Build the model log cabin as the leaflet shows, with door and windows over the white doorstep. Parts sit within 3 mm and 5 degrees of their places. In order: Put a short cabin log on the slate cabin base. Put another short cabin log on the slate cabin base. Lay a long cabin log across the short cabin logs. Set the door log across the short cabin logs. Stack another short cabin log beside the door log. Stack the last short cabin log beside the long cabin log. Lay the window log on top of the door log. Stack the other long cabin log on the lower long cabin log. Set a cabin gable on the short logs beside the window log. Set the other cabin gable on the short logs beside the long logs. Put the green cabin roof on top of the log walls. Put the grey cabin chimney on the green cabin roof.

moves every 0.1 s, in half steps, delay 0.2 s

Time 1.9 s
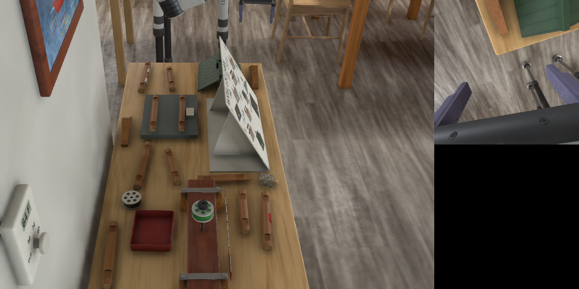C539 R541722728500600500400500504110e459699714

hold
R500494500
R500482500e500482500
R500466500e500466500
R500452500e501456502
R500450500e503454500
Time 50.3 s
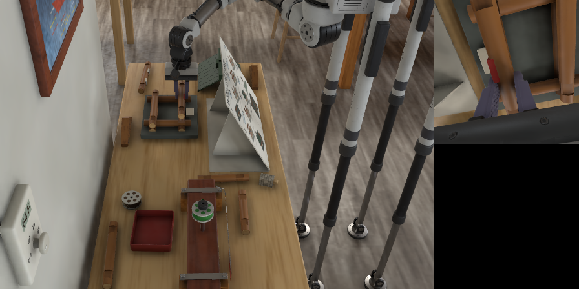C539 R471751631500600500400500496022e527669700

R501538510500498500500
R499538508
R500530503
R502526499
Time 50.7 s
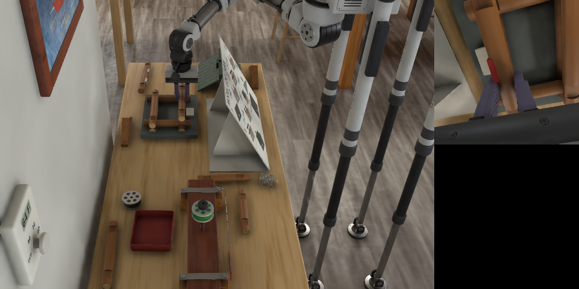C539 R471756632500600500400500495022e527672700

R500522500500500500520
R500512500
hold
hold
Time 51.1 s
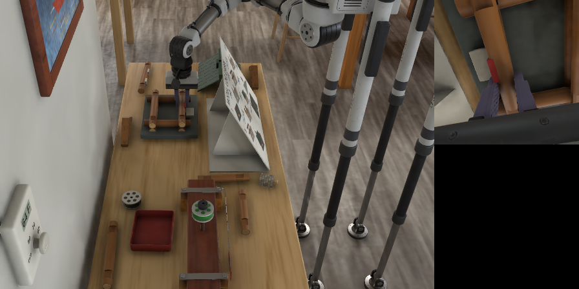C539 R471762632500600500400500495022e526675700

hold
hold
hold
hold
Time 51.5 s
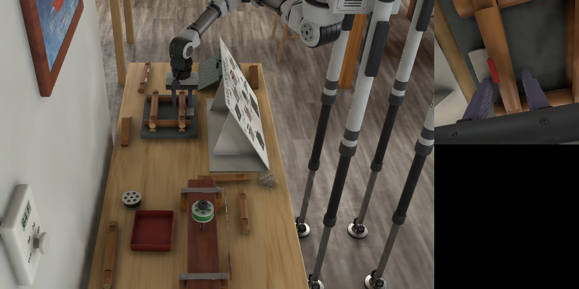C539 R471762632500600500400500495042e526675700

R500478497e497482497
R502454490e500468497
R504438465e488466486
R508432435e475470474
R511438409e458470457
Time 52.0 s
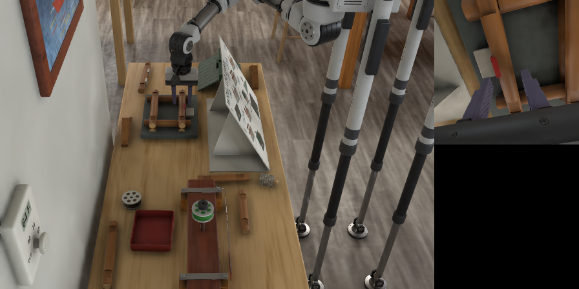C539 R472755630500600500400500495042e526671700

R515454392502502499503e444474438
R516464383e439482429
R516468381e442488426
R519470381e444492419
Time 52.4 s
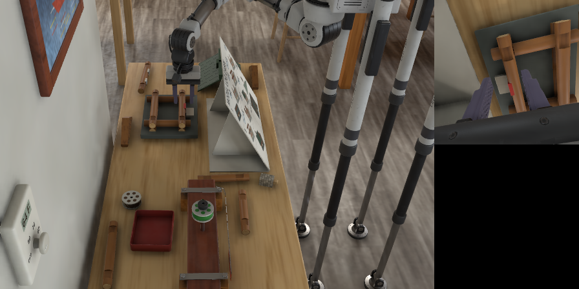C539 R475742606500600500400500496042e514664686

R517472379e447488411
R517474379e452490407
R519474381e458492402
R519474381e463494399
